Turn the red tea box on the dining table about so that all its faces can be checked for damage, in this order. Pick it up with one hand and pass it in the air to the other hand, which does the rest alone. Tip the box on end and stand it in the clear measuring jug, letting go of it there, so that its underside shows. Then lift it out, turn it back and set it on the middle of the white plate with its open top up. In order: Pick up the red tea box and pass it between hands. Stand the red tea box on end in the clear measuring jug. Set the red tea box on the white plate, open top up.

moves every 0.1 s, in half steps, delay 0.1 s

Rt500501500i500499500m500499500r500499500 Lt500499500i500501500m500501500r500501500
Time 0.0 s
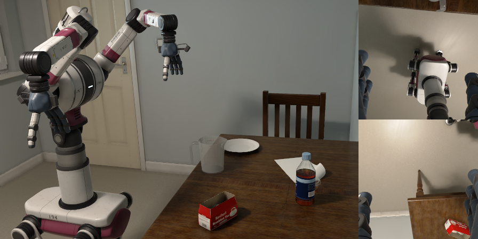C516 R389587543500600500535500594126t500425645i523574647m500574647r477574647e408512618 L487570691500600500465500406126t500576645i523426647m500426647r477426647e447509759

R514502500498496498500t500509500i500491500m500491500r500491500 L501500494498502498500t500491500i500509500m500509500r500509500
R536504500497490495500t500512500i500488500m500488500r500488500 L502500486499504496500t500488500i500512500m500512500r500512500
R561506501495484491500t500511500i500489500m500489500r500489500 L504498476497506495500t500489500i500511500m500511500r500511500
R581508502492478486500t500509499i500497499m500497499r500497499 L508498469495506493500t500491500i500510500m500510500r500510500
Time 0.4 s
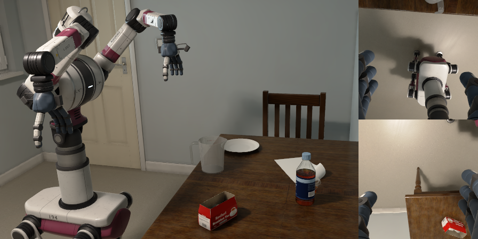C516 R394588543502600498530501595112t500434646i523564647m500564647r477564647e408513619 L488570689502600499463500407113t500567645i523436647m500436647r477436647e447509758

R595508503491472482500t500505499i500496499m500496499r500496499 L509498463494508491500t500493500i500504500m500504500r500504500
R603508502491470482500t500499500 L509498461494510491500i500504500m500504500r500504500
R607510503491468482500t500499500i500497500m500497500r500497500 L510498453492512488500t500502500i500501500m500501500r500501500
R607512503489468480500 L511498447490514486500t500492502i500507501m500507501r500507501e506504479
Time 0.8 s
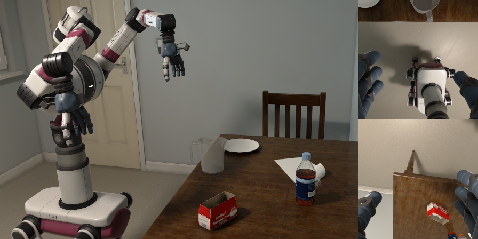C516 R415590543515599494510504599103t500438645i523559646m500559646r477559646e410513624 L490569680508600494457498410099t500559646i523442647m500442647r477442647e447509754

R605510502489468480500t500504501i500497501m500497501r500497501 L512498445490514486500t500498499i500501500m500501500r500501500e508506477
R606510501489466480500t500503499i500500501m500500501r500500501 L511498447490514486500t500492500i500504500m500504500r500504500
R606512501489466480500t500503500i500498500m500498500r500498500 L512496445490514486500t500484500i500508500m500508500r500508500
R604512500489468480500t500501500i500501500m500501500r500501500 L512498445490514486500t500499500i500500499m500500499r500500499
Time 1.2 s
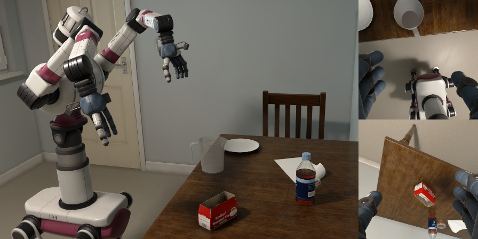C516 R438592544530595492486512598099t500440645i523557647m500557647r477557647e411514624 L493569668517598486448497415091t500555646i523446647m500446647r477446647e448509749

R604512500489468480500 L512498445490514486500t500505499i500497500m500497500r500497500
R605512502491468480500 L512498445490514486500
R606510501491468480500 L511498447492514486500e506508477
R606512499490468478500 L511498449492512488500
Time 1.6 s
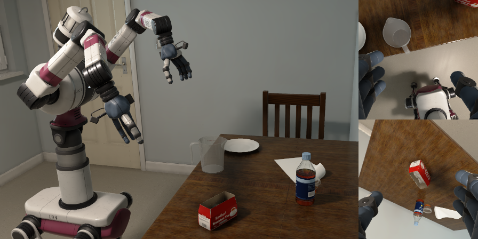C516 R461594545544590495466522591099t500441646i523558647m500558647r477558647e413518621 L495568656525594478439498421093t500556646i523445647m500445647r477445647e449510743

R608512499490468478500 L512498453492512488500
R608512501489468480500 L510498457492510488500
R600510499489470482500 L508500465494508491500
R592510498491474482500 L507500471495508493500
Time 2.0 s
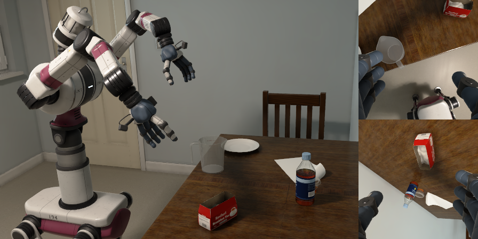C516 R487597545558581502448536577099t500441646i523558647m500558647r477558647e417526611 L498568645531590470432500427095t500557645i523445647m500445647r477445647e450512736

R573508499494478487500 L506498477495506493500
R555506498496484489500 L503498482497504495500
R533504498497492493500 L500498490496504497500
R513502498499498496500
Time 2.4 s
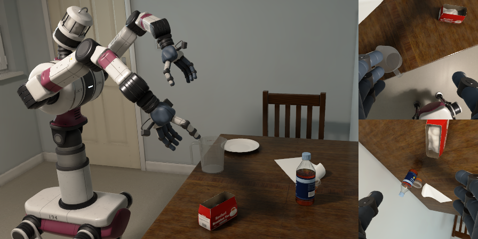C516 R500598545563577507442542569099t500441646i523558647m500558647r477558647e419534604 L499567641533588467429500430095t500557645i523445647m500445647r477445647e450512735

L502500502500500500500
hold
L500502500
R502500500
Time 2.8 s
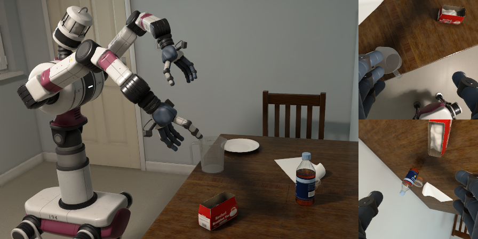C516 R500598545564576506442543569099t500441646i523558647m500558647r477558647e419534604 L499567641533588467429500430095t500557645i523445647m500445647r477445647e450512735

R506502501499498496500
R512504502500496490500
R520506504501496482500e491498480
R528506503500496476500e490498478
